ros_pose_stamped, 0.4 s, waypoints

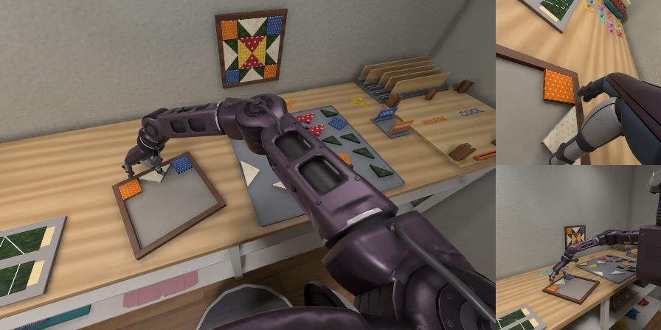R 544 167 41, 0 1 -100, 24 97 1, 81, tips 13 -8 104, 20 87 105, 5 87 105, -8 34 55, -18 33 50. Base. Head -17 52. Camera 124 -23 519, 59 -18 -78, -29 -96 0
pose: {position: {x: 0.5444, y: 0.1672, z: 0.0414}, orientation: {x: 0.123, y: 0.992, z: 0.006, w: 0.001}}
gripper: {position: 0.0806}
thumb: {thumb_x: 0.0127, thumb_y: -0.0083, thumb_z: 0.1040}
index: {index_x: 0.0197, index_y: 0.0867, index_z: 0.1051}
middle: {middle_x: 0.0050, middle_y: 0.0866, middle_z: 0.1053}
ring: {ring_x: -0.0079, ring_y: 0.0335, ring_z: 0.0552}
little: {little_x: -0.0182, little_y: 0.0326, little_z: 0.0500}
base: {forward: 0.0000, left: 0.0000, turn_left: 0.000}
head: {pan: -0.299, tilt: 0.900}

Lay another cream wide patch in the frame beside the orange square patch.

pose: {position: {x: 0.5332, y: 0.1132, z: 0.0716}, orientation: {x: 0.199, y: 0.980, z: 0.001, w: 0.001}}
thumb: {thumb_x: 0.0128, thumb_y: -0.0082, thumb_z: 0.1041}
index: {index_x: 0.0196, index_y: 0.0866, index_z: 0.1053}
middle: {middle_x: 0.0050, middle_y: 0.0867, middle_z: 0.1052}
little: {little_x: -0.0181, little_y: 0.0326, little_z: 0.0499}
base: {forward: 0.0001, left: 0.0006, turn_left: 0.000}
